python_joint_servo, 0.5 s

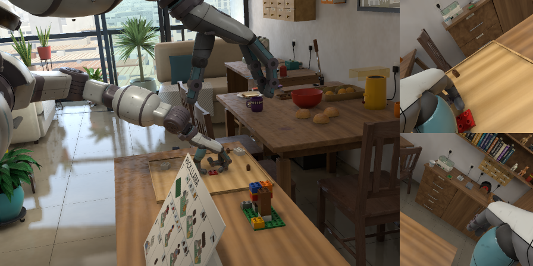R joints 17 123 22 119 102 -58 44, 602 -348 501, 0 0 -100, 100 0 0, 119, tips 21 -14 152, 30 130 154, 6 130 155. L joints 87 70 -87 100 52 -42 45, 722 427 9, 0 -1 -100, -100 4 0, 25, tips 24 -26 133, 25 -90 135, 8 -54 93. Torso joints 490. Base. Camera 391 -1149 684, 17 94 -30, 98 -21 -7
right.servo_j([0.296, 2.152, 0.385, 2.075, 1.780, -1.011, 0.761])
right.gripper.move(0.119)
right.move_thumb(0.021, -0.014, 0.152)
right.move_index(0.030, 0.130, 0.154)
right.move_middle(0.006, 0.130, 0.155)
left.servo_j([1.518, 1.220, -1.515, 1.754, 0.899, -0.729, 0.784])
left.gripper.move(0.025)
left.move_thumb(0.024, -0.026, 0.133)
left.move_index(0.025, -0.090, 0.135)
left.move_middle(0.008, -0.054, 0.093)
torso.move(0.490)
base.move(0.000, 0.000, 0.000)

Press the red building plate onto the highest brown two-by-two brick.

left.servo_j([1.519, 1.220, -1.514, 1.753, 0.901, -0.731, 0.782])
left.gripper.move(0.016)
left.move_thumb(0.024, -0.031, 0.133)
left.move_index(0.025, -0.082, 0.135)
